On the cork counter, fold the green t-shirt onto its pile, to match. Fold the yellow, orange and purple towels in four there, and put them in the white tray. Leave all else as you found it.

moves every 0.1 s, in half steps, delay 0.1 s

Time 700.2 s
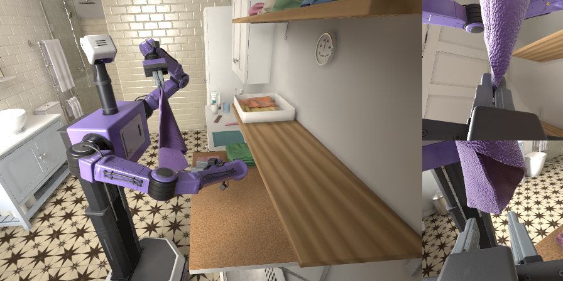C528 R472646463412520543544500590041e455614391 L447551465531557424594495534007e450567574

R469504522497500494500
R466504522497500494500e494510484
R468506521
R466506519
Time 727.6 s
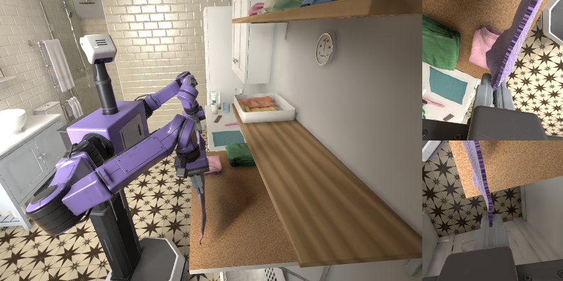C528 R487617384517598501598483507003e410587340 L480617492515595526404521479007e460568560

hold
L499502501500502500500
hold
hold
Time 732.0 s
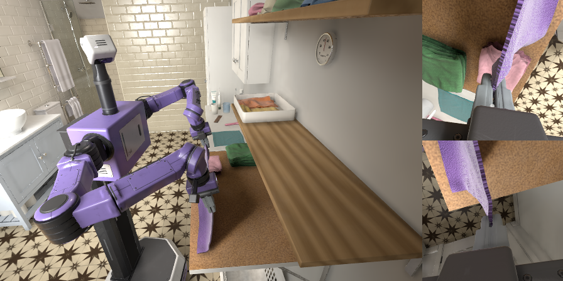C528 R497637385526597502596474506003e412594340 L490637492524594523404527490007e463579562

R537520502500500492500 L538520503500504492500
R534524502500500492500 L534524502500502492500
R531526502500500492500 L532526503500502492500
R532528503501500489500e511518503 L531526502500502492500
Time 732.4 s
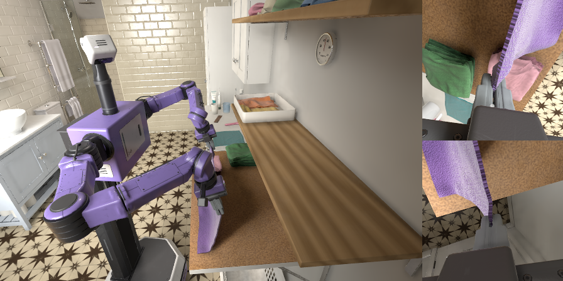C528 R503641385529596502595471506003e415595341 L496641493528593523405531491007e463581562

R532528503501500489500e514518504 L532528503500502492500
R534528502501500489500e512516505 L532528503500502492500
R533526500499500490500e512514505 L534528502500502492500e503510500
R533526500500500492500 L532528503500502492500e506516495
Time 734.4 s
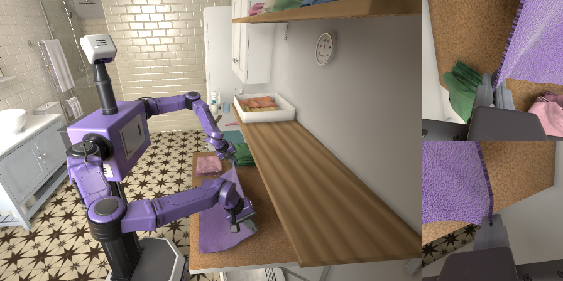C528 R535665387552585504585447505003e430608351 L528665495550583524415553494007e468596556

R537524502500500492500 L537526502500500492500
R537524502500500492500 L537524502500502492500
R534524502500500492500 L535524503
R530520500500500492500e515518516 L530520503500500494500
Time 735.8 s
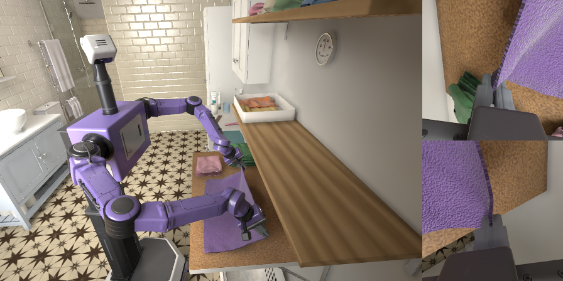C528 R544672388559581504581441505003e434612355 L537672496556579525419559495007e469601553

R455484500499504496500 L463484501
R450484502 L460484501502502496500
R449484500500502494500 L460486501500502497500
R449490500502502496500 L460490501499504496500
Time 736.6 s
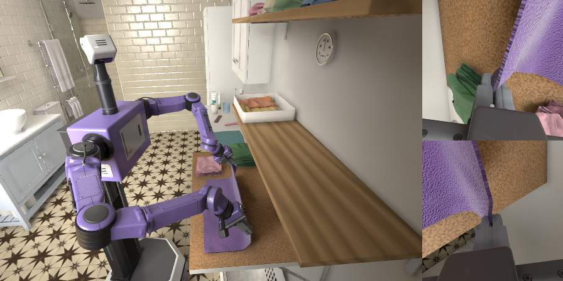C528 R528668388563578502578437502003e422609346 L524668496561576522422563497006e467598559

R449506500500502494500 L459506502
R450510502500502494500 L459508502497502494500
R452514500500502494500e475498490 L459514502499504496500e494512511
R452518500e464502487 L459518499499504496500e494526514
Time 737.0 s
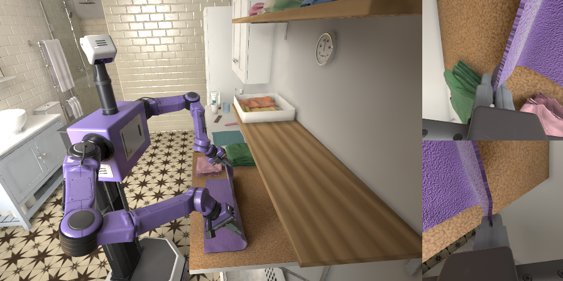C528 R518670388566575500575434501003e413609341 L516670496565574520425566498006e466598562

R453520499499502496500 L460522498e492536515
R453522499500502497500 L462522499499502496500e491538514
R453524499500502494500 L460524501499502496500e492530510
R456524499 L463524501499502496500e493530507
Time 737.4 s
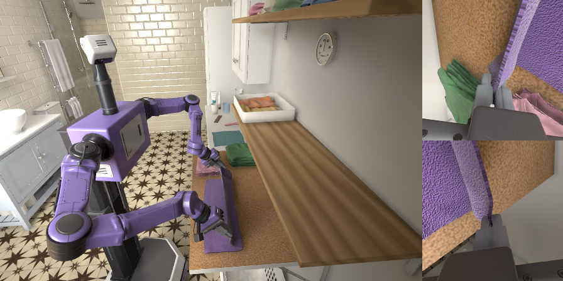C528 R509673388568574499574432500003e407609339 L509673496566572518426568500007e464604564

R459528499500500494500 L463528498499502496500e493536504
R463532498 L466532498499502496500e488548505
R466536501499502496500 L467534500e487548506
R467534500500502494500 L469536501502502496500e487548501
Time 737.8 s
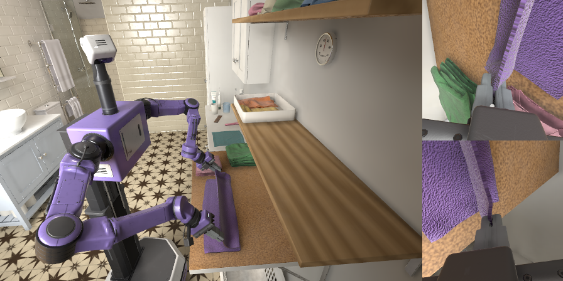C528 R502679388570572499572430500003e402610338 L502679495569571517428570500006e463611565

R467536500 L467536500500500494500e487546501
R466534498 L466536498e489542497
R466534498 L466534498e489536497
R470530497 L472530499e489532499
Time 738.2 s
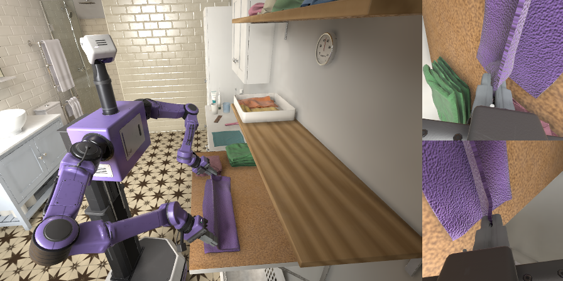C528 R496685388571570499570429499003e399611338 L497685495570569517430571500006e461619565

R477524499 L477524499e489528499
R487514501 L486514499
hold
hold
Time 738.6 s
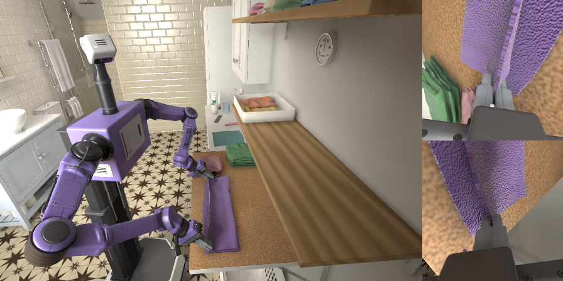C528 R492689387571570499570429499003e398612338 L493689495570569517430571500006e459622565

L500500500
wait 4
R501498499
hold
hold
R500500500
hold
hold
R487502501 L500502500
R476506500 L500504500
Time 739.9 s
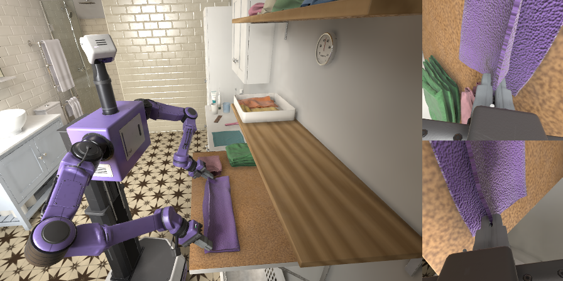C528 R492689387571570499570429499003e398612338 L493689495570569517430571500007e459623565

R476506500
hold
hold
hold
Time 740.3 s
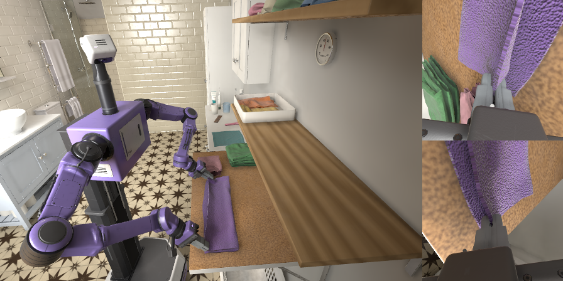C528 R489690387571570499570429499003e396611337 L493689495570569517430571500006e459623565

R501500501500500500515 L500502500500500500511
hold
R500498500
hold
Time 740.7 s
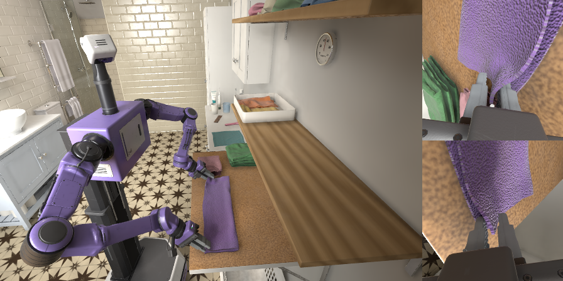C528 R489690387571570499570429499018e396611337 L493690495570569517430571500018e459623564

hold
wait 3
R490486501 L490486498
R477474502 L478472496
R469462501 L469462493
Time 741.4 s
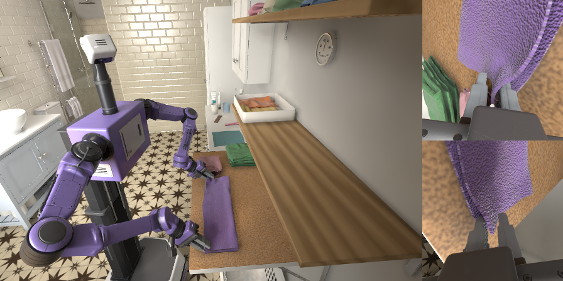C528 R489689387571570499570429499018e396611337 L493689495570569517430571500018e459623564

R466462501 L466462493
R467460500 L468462491
R470464500 L472464493
R482474500 L480474496
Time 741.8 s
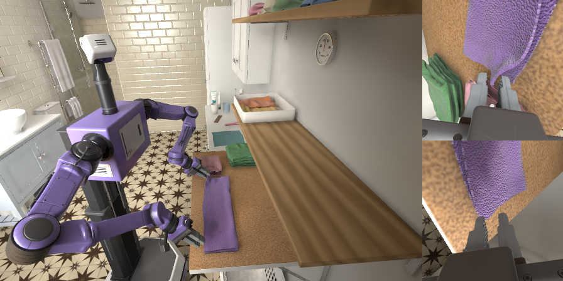C528 R483682387571570499570429499018e390606336 L487682494570569517430571500017e461620564

hold
R499498501 L497498500501500501500
hold
hold
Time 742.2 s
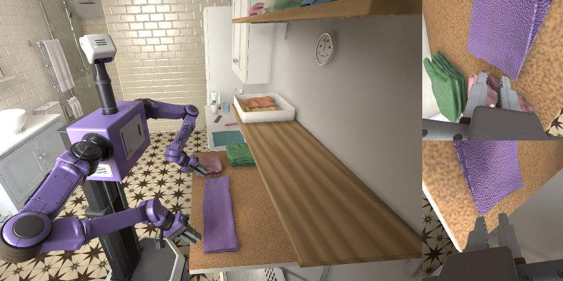C528 R481679387571570499570429499018e387604335 L484679493570569517430571500017e462618563

hold
hold
R503494506503502506540 L500492506498502507500
R506488513504504513540 L501482510495504515500
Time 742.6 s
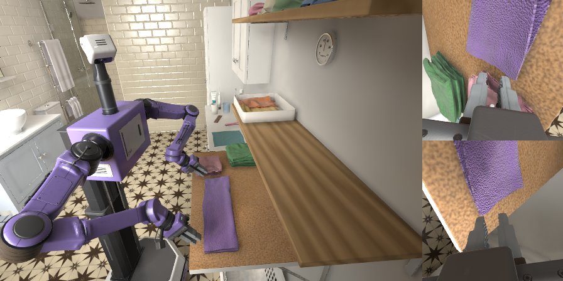C528 R481679388570571499571430498036e387604335 L484679493569570517429570501017e462618563

R513480523507508523531 L499468517493506525500
R515476529510510529500 L497460521490508531500
R517472533511512533500 L497454524490510536500
R515470535511512533500 L497454527490512536500
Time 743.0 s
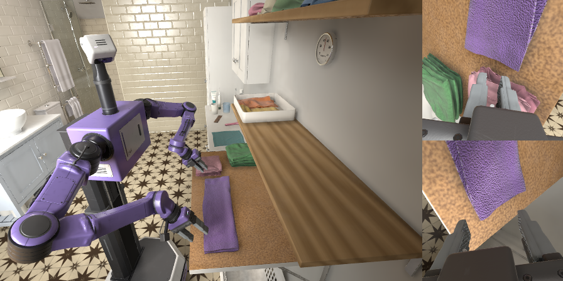C528 R483675392558581499581442491067e394605336 L484673496557582510418557501017e456615574

R515470535511512533500 L498456531490516533500
R515470538511512533500e564512515 L498462540493522528500
R515476546511516530500 L500468551496528520500
R513484556511520525500 L502474562499534514500
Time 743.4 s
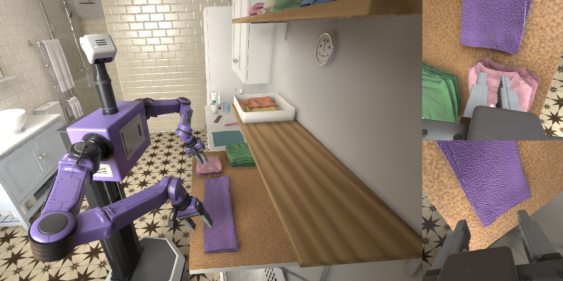C528 R486670398543590501589458482067e402606337 L484666502542591501410542507017e449611583

R514492563512526519500 L504476567499538511500
R515496570511530515500 L503478570498538510500
R515498573511534512500 L502478568498538510500
R516500574511534512500e576512542 L503478570498538510500
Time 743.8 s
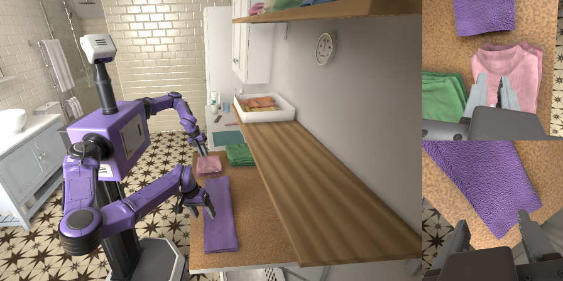C528 R488669411532595501588471462067e419609344 L484661515534594490412535530017e430603596

R515500573511534512500e570512545 L503476570501540510500
R516500574511534512500e568510549 L503476570501540510500
R514498576511534512500e564504550 L503478570501540510500
R514500576511534512500e562502554 L503478570499538511500
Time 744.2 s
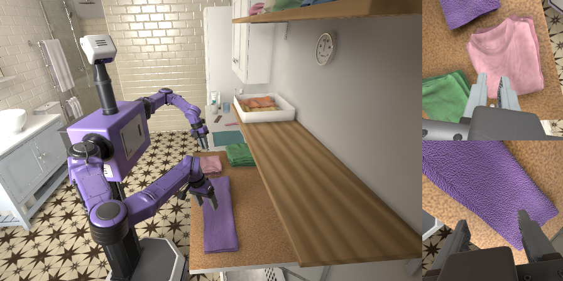C528 R491669422525597501581479445067e429611350 L485658526526595484418531549017e420599600

R514500576511532512500e558500555 L502478571499538511500
R514500576511532512500e554500557 L502478571501538510500
R514500576511532512500e551500559 L502478571500540508500
R514498576509534510500e546502561 L501478569500540508500
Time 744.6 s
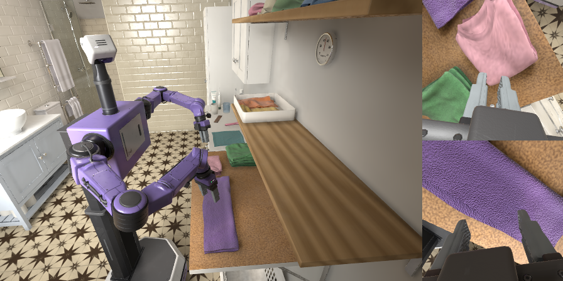C528 R494669438517598503567491427067e442611363 L485653540515596478432526569017e410596602

R514502576507534510500e545502565 L501480561500534508500
R514504579505534509500e543500569 L500484548501526507500
R513510583502534509500e543498577 L500490527501516504500
R512512586500536508500e542498589 L499496511
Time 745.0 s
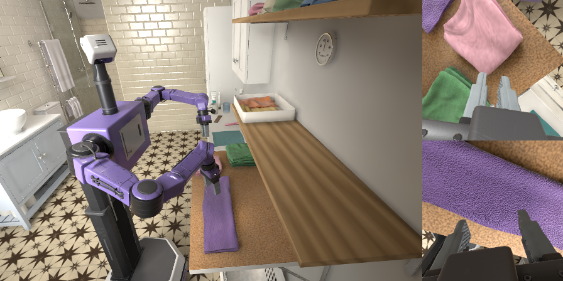C528 R496670450513599504553497415067e448611372 L485650549507597476444524579017e408596602

R512516588497536508500e539498597
R512516588495536507500e532496598
R511516590495536507500e526498603
R511516590497536506500e519500604
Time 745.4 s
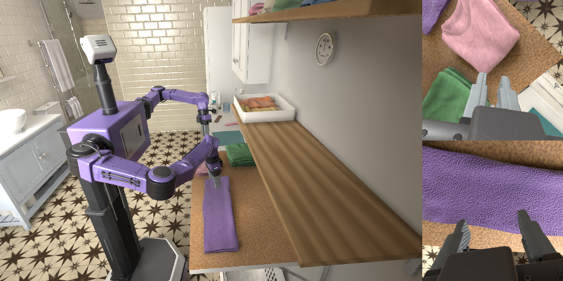C528 R498673468507600498530497405067e456610394 L485650550506597476445523580017e408596602

R511516590497536506500e510502607
R511518587497534506500e504502612
R511526581497530506500e494508610
R509536573496524504500e486514607
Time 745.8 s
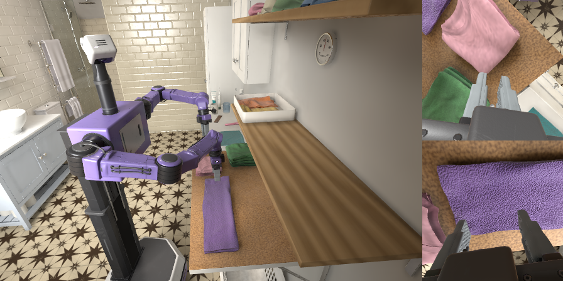C528 R500675481502600495511495401067e457610409 L485650550506597476445523580017e408596602

R506544554496514501500e483520585 L500500500
R504544534497506500500
R503532516
hold
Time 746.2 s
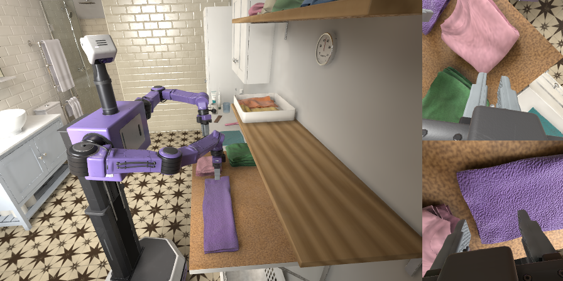C528 R501683491500600492502492400067e454614427 L485650550506597476445523580017e408596602

hold
hold
hold
R500516500
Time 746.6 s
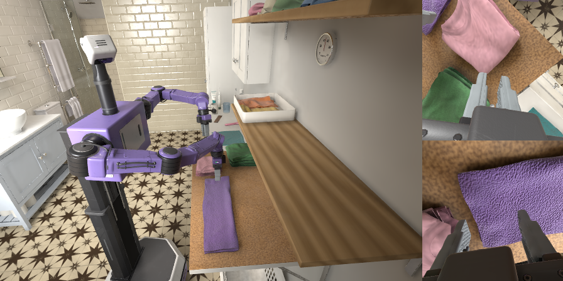C528 R501684491500600493503493400067e454614427 L485650550506597476445523580017e408596602

R500532500
R500544500
R500544500499502499500
R503536500
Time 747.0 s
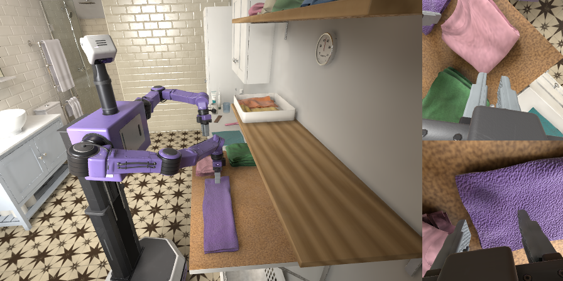C528 R501690491500600493502493400067e453617429 L485650550506597476445523580017e408596602

R500528500
R500516500500500500500
hold
hold
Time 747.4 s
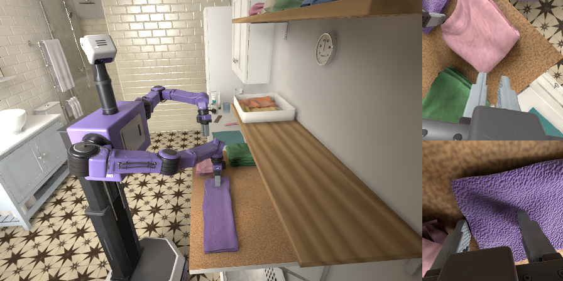C528 R501694491500600492502492400067e452618431 L485650550506597476445523580017e408596602

hold
R500502500500500500495
hold
hold
R500504500500500500495
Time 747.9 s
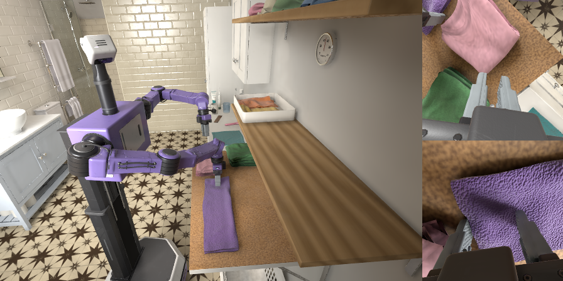C528 R501694491500600492502492400062e452618431 L485650550506597476445523580017e408596602

hold
R499504501501500501495
hold
R500504503503500500495
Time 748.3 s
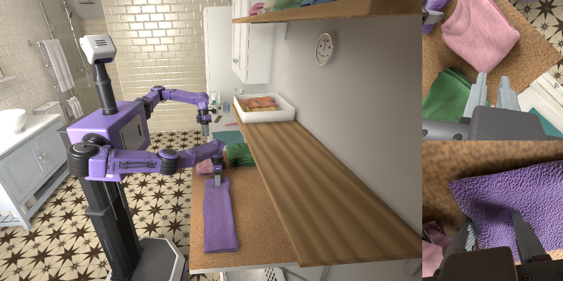C528 R501694491500600491502491400052e451618432 L485650549506597476445523580017e408596602

hold
R500504503501500499495
hold
R498504504501500501495
